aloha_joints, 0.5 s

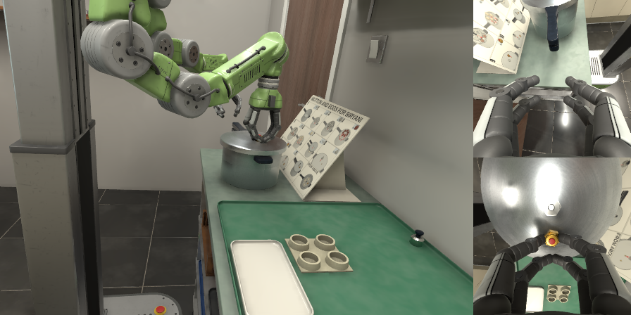R joints -32 -8 56 70 105 165 132, 430 24 163, 0 0 -100, 100 8 0, 17, tips 17 -17 146, 18 17 146, -18 5 143, -18 -5 143. L joints 55 9 65 16 107 -163 26, 403 444 152, 12 -66 -74, -99 -2 -14, 40, tips 18 28 147, 18 -28 147, -18 -28 146, -18 28 146. Torso joints 807. Base. Camera 163 -843 409, 21 92 -33, 98 -19 10
[0.953, 0.158, 1.138, 0.274, 1.861, -2.852, 0.448, 0.32, 0.018, 0.028, 0.147, 0.018, -0.028, 0.147, -0.018, -0.028, 0.146, -0.018, 0.028, 0.146, -0.564, -0.144, 0.986, 1.227, 1.829, 2.880, 2.310, 0.14, 0.017, -0.017, 0.146, 0.018, 0.017, 0.146, -0.018, 0.005, 0.143, -0.018, -0.005, 0.143, 0.807, 0.000, 0.000, 0.000]

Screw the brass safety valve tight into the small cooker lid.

[0.953, 0.156, 1.140, 0.274, 1.861, -2.852, 0.448, 0.32, 0.018, 0.028, 0.147, 0.018, -0.028, 0.147, -0.018, -0.028, 0.146, -0.018, 0.028, 0.146, -0.565, -0.154, 1.000, 1.221, 1.827, 2.881, 2.414, 0.02, 0.018, 0.007, 0.134, 0.017, -0.019, 0.126, -0.018, -0.018, 0.128, -0.018, 0.018, 0.128, 0.807, 0.000, 0.000, 0.000]
